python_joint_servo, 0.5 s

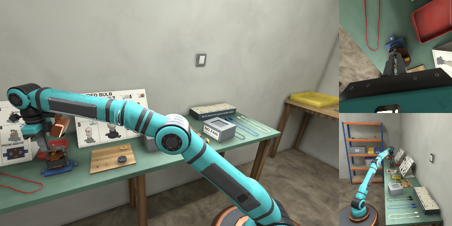R joints -40 44 39 0 97 164, 817 632 122, 0 0 -100, 83 -56 0, 8. Camera 63 644 521, 66 -65 -39, -69 -72 2
arm.servo_j([-0.698, 0.760, 0.686, -0.004, 1.688, 2.863])
arm.gripper.move(0.008)

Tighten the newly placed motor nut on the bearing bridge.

arm.servo_j([-0.695, 0.765, 0.677, 0.004, 1.696, 2.942])
arm.gripper.move(0.000)
